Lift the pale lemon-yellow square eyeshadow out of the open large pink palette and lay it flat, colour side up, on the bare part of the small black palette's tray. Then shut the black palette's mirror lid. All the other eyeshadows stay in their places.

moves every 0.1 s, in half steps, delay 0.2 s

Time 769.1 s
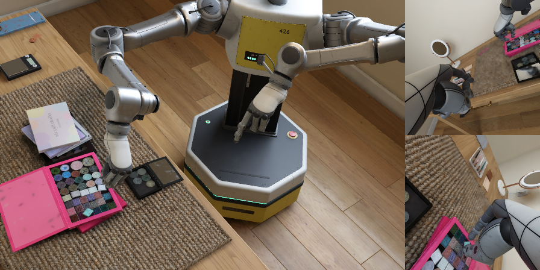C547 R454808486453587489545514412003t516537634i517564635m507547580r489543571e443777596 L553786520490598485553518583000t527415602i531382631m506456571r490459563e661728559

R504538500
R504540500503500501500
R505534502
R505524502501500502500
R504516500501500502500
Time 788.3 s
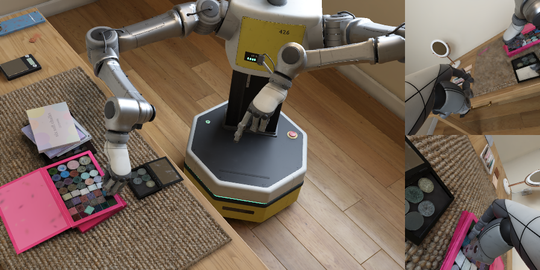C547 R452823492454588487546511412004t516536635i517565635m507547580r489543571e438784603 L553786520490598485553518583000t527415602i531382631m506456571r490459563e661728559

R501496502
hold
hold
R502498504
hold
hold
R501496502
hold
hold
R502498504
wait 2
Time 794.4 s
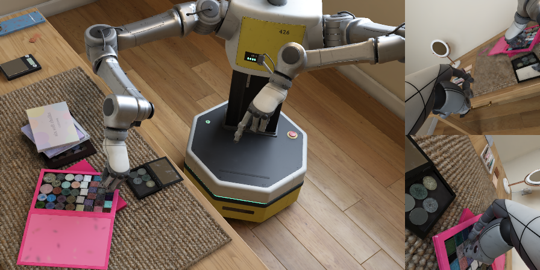C547 R451823494454588486546511412004t516536635i517565636m507547580r489543571e436783605 L553786520490598485553518583000t527415602i531382631m506456571r490459563e661728559

hold
hold
hold
R503492501
R503484501500502500500
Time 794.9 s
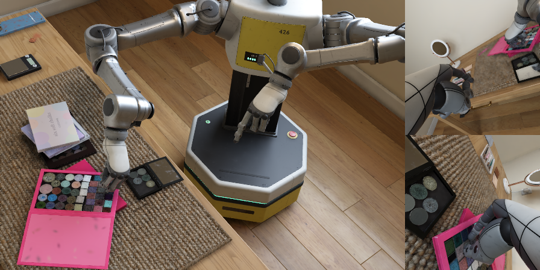C547 R451823494454588486546511412004t516536635i517564636m507547580r489543571e436783605 L553786520490598485553518583000t527415602i531382631m506456571r490459563e661728559

R501472502497508497500
R501460502493514494500
R495448498492522492500
R491444493489528489500e505484491
R491460493488532487500
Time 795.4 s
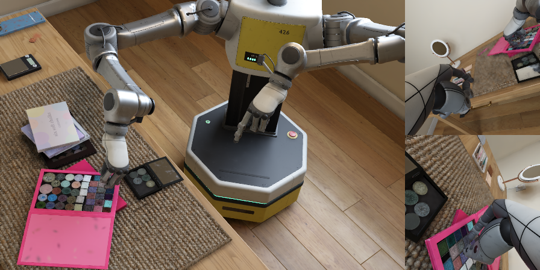C547 R451815493456589488537506407004t516536635i517565636m507547580r489543571e436781605 L553786520490598485553518583000t527415602i531382631m506456571r490459563e661728559

R491478495488532487500
R492490497489532489500
R491490495489532489500
R491488495489532489500
R491490495488534487500
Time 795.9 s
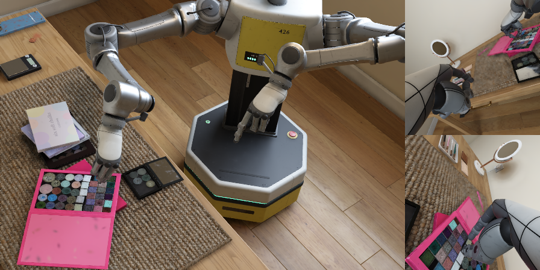C547 R448809492464593491508493401004t516536635i517565636m507547580r489543571e437781604 L553786520490598485553518583000t527415602i531382631m506456571r490459563e661728559

R490492496488534487500
R487492495489532489500
R488490492487532490500
R490490491487532490500
R489492494489532489500
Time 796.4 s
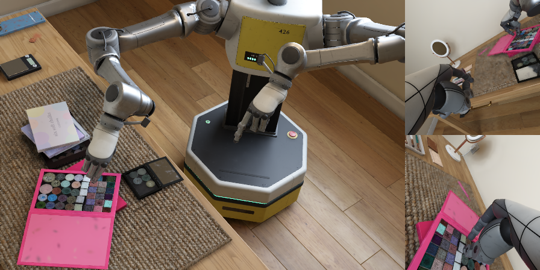C547 R445808489472596490476484404004t516536635i517565636m507547580r489543571e439784602 L553786520490598485553518583000t527415602i531382631m506456571r490459563e661728559

R487494495489532489500e511506485
R487494495489532489500e512506482
R487494495489532489500e513506479
R489494494489532489500
R489496494488532487500
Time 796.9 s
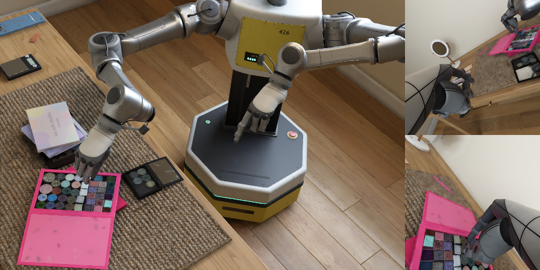C547 R441807487480597488447479418004t516536635i517565636m507547580r489543571e441785598 L553786520490598485553518583000t527415602i531382631m506456571r490459563e661728559

R489498494488532487500
R487498495489532489500
R489498494489532489500
R487498495487532490500
R489500494489532489500
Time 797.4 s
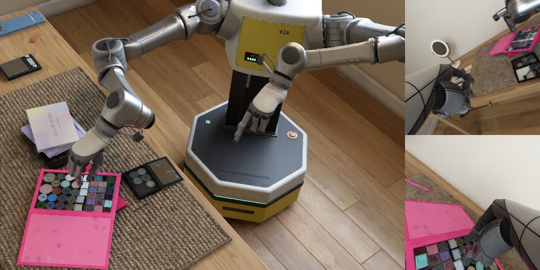C547 R438807485487598483423479440004t516536635i517565636m507547580r489543571e445788593 L553786520490598485553518583000t527415602i531382631m506456571r490459563e661728559

R487502495489532489500
R489502494489534489500
R487502495489534489500
R489502494489532489500
R489502494489532489500e523498477
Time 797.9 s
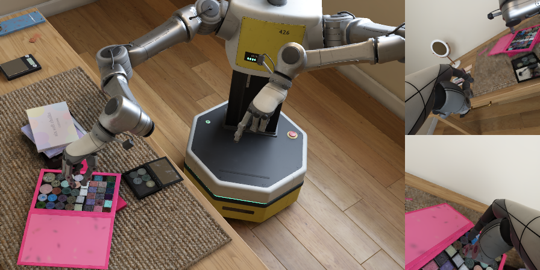C547 R434808482492597476406484468004t516536635i517565636m507547580r489543571e450790588 L553786520490598485553518583000t527415602i531382631m506456571r490459563e661728559

R489502494489532489500
R487502495489532489500
R489504494488532487500
R490504496489532489500
R492502497490528491500
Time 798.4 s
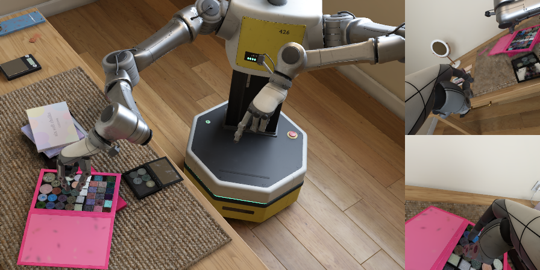C547 R430809480495595468400494499004t516536635i517565636m507547580r489543571e455790582 L553786520490598485553518583000t527415602i531382631m506456571r490459563e661728559

R492500497491522493500
R495500498494516496500
R498500501497510497500
hold
R503496501500502500500
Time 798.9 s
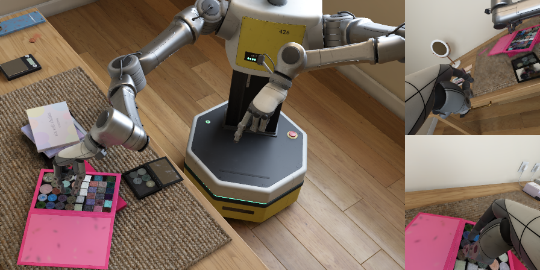C547 R428810479494593463402501518004t516536635i517565636m507547580r489543571e460790578 L553786520490598485553518583000t527415602i531382631m506456571r490459563e661728559

hold
hold
hold
R508506503498498501500t500503500i500497500
R514516503495494504500t500505499i500496499
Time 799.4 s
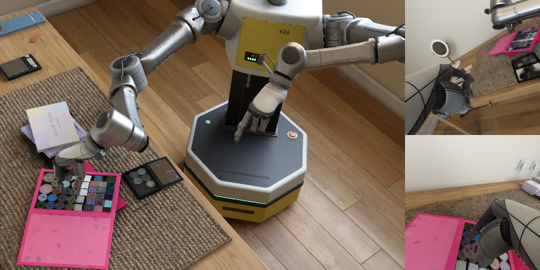C547 R428810478494593463402501519004t516536635i517565636m507547580r489543571e460790578 L553786520490598485553518583000t527415602i531382631m506456571r490459563e661728559

R518526501495492504500t501516495i502485495m500500498r500500498
R520530502495492504500t500502500i500498500m499500500r500500501
R522528502495492504500t500508497i501492497m500500499r500500499
R520524502495492504500t499500500i500501500m500500497r500500497
R516520502494492502500t499497501i499503501m500500501r500500501
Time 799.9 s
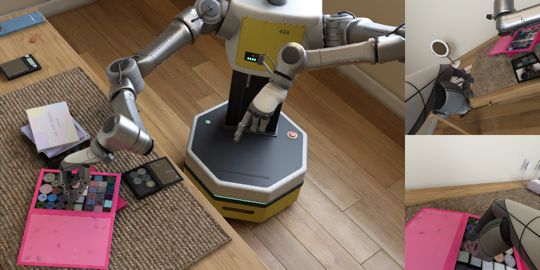C547 R433817478493591459401498512000t517543633i518558634m507547579r489543571e457797582 L553786520490598485553518583000t527415602i531382631m506456571r490459563e661728559

R514516503496494502500r500500502
R510510503m500500502
R507506501m500500501
R504504500
R505502502
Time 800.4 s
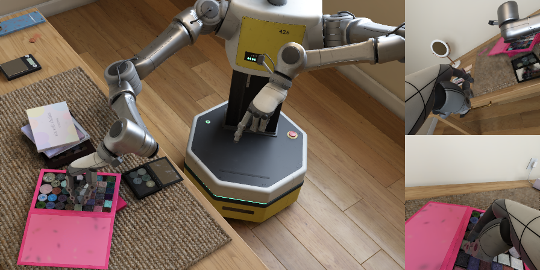C547 R435821478493590456400497508000t517540634i517561636m507547580r489543572e456801584 L553786520490598485553518583000t527415602i531382631m506456571r490459563e661728559

hold
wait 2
R501498502
Re500494500
R501500502
hold
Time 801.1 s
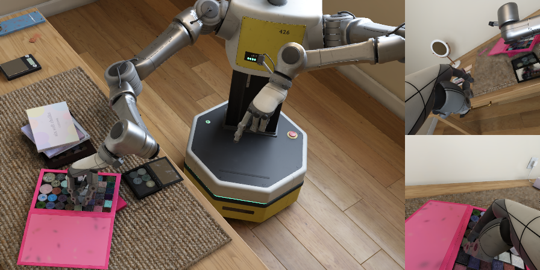C547 R436822478494590457400497508000t517540634i517561636m507547580r489543572e455801584 L553786520490598485553518583000t527415602i531382631m506456571r490459563e661728559

R503500501
hold
hold
hold
hold
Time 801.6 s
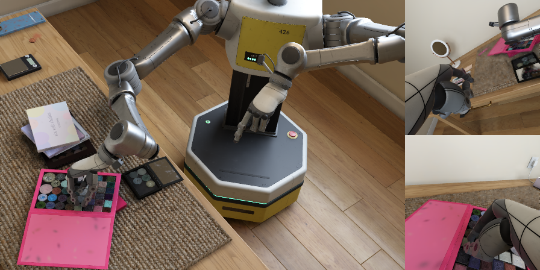C547 R435823478494590457400497508000t517540634i517561636m507547580r489543572e455801584 L553786520490598485553518583000t527415602i531382631m506456571r490459563e661728559

R501498502
hold
hold
hold
hold
hold
hold
hold
R501498502
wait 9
R501498502
hold
hold
R503498503
hold
hold
R501496502499500498500
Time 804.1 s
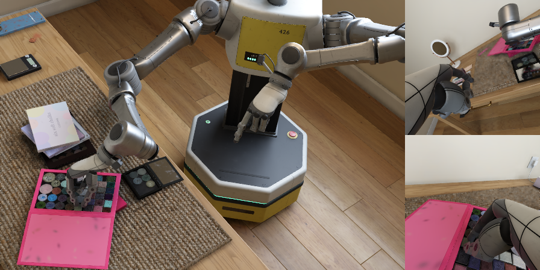C547 R435823478494590457400497508000t517540634i517561636m507547580r489543572e455801584 L553786520490598485553518583000t527415602i531382631m506456571r490459563e661728559

R499496503498500496500
R499496503498500494500
R501496502500500494500
R501496502
R501496502499500498500
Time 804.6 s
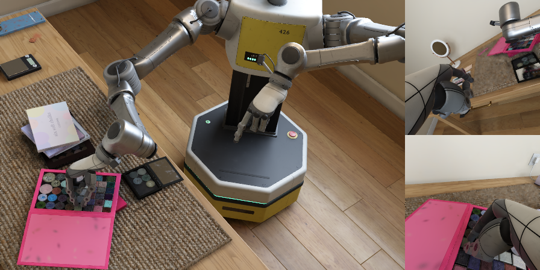C547 R435823478497590456400501508000t517540634i517561636m507547580r489543572e455801585 L553786520490598485553518583000t527415602i531382631m506456571r490459563e661728559

R499496503498500496500
hold
R499496503500500496500
hold
hold
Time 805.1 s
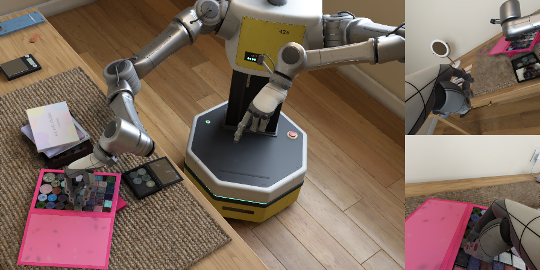C547 R434823478500590456400504508000t517540634i517561636m507547580r489543572e454801585 L553786520490598485553518583000t527415602i531382631m506456571r490459563e661728559

hold
R502498504
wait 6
R501498502
hold
hold
hold
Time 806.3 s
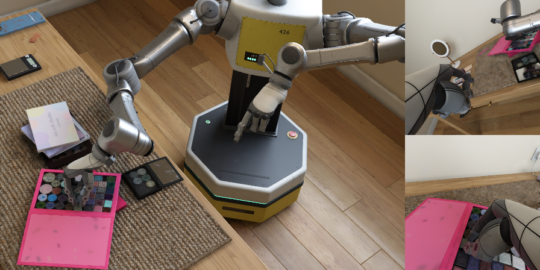C547 R434823479500590456400505508000t517540634i517561636m507547580r489543572e454801585 L553786520490598485553518583000t527415602i531382631m506456571r490459563e661728559

hold
hold
hold
R501498502
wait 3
R501496502499500498500
hold
R499496503499500498500
R502498504499500498500
R502498504498500496500
R501496502
